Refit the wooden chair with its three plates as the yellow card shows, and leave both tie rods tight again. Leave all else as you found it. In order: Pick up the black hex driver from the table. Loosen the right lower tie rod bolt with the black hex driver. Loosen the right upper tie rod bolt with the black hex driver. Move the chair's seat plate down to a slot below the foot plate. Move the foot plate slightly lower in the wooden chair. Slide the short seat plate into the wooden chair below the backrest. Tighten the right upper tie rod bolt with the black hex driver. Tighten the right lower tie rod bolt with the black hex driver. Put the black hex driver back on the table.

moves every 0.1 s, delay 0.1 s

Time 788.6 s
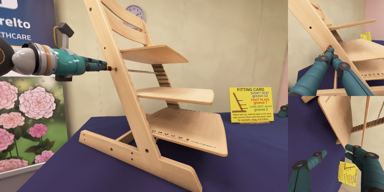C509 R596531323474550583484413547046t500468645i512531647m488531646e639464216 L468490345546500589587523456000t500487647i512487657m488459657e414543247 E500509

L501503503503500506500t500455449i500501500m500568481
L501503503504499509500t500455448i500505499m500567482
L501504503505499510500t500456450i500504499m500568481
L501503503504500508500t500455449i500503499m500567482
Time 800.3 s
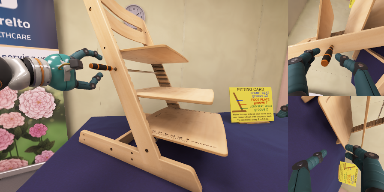C509 R596531323474550583484413547046t500468645i512531647m488531646e639464216 L463495348548497588517598494045t500506643i512452647m488437648e387524245 E500509

Lm500508499
L501501499m500508499
L503502499
hold
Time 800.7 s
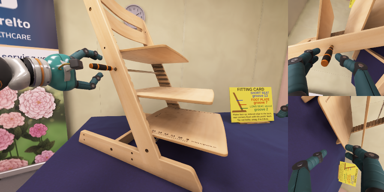C509 R596531323474550583484413547046t500468645i512531647m488531646e639464216 L463495348548497588517598494040t500506644i512452647m488447647e387525245 E500509

hold
hold
Lt500480499i500522508m500523508
Lt500462492i500536509m500538509
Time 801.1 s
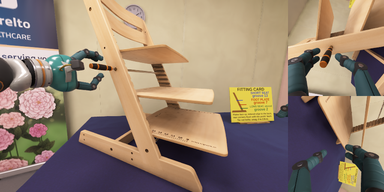C509 R596531323474550583484413547046t500468645i512531647m488531646e639464216 L464495347548497588517598494038t500506644i512452647m488449647e388525245 E500509

Lt500458487
Lm500526502
Lt500471482i500515499m500529499
Lt500466476m500532498
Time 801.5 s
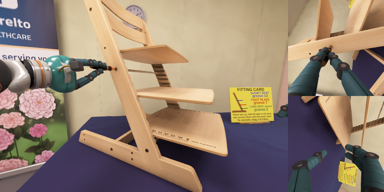C509 R596531323474550583484413547046t500468645i512531647m488531646e639464216 L464496347548497588517598494006t500489648i512471658m488460657e388526245 E500509

Lt500464475i500518498m500535497
Lt500461471i500519498m500538497
Lt500461470i500523497m500542496
L501496503500500497500t500459467i500526496m500547495
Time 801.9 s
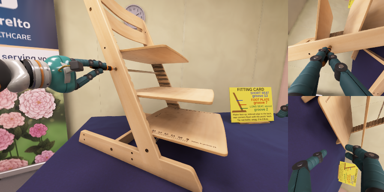C509 R596531323474550583484413547046t500468645i512531647m488531646e639463216 L464496347549498587517598493006t500486647i512470658m488457657e387525245 E500509

L502495503497499493500t500460468i500528496m500551494
L503495503497499493500t500458465i500530495m500555492
L502495503t500458466i500532494m500558490
Lt500457463i500534493m500561488
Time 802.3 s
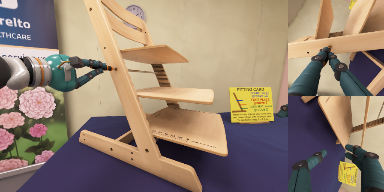C509 R596531323474550583484413547046t500468645i512531647m488531646e639463216 L464496346549499587522597488004t500487647i512473658m488458657e388525245 E500509

L501496504502499498500t500457464i500536491m500561488
Lt500456461i500530490m500562487
Lt500456461
L501496504500500495500t500455459i500527491
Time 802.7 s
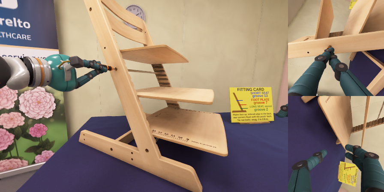C509 R596531323474550583484413547046t500468645i512531647m488531646e639464216 L464496346548499588522597488000t500487648i512488656m488459657e388526245 E500509

L500497504497499490500t500455459i500527491m500563485
L500497505497499489500t500455458i500527491m500564485e507507500
L499497505t500455457m500563485e504504501
Lt500454455m500565484
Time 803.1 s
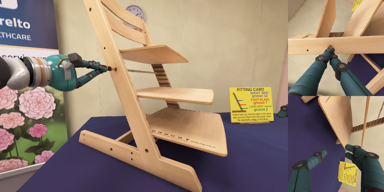C509 R596531323474550583484413547046t500468645i512531647m488531646e639464216 L464496346548499588531594484000t500488648i512489656m488460657e389527245 E500509

L499498505t500454455m500565483
Lt500454453
L499498504499499495500m500566482
L500497504496499490500t500453451
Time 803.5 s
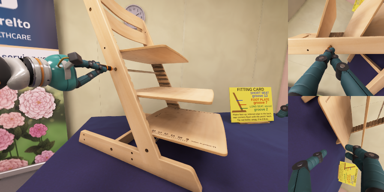C509 R596531323474550583484413547046t500468645i512531647m488531646e639463216 L464495346548498588532593484000t500488648i512489656m488460657e389527245 E500509

L500497504496499490500m500566481
L500497504498499494500t500453449m500566482
Lt500454448i500525492m500566481
hold
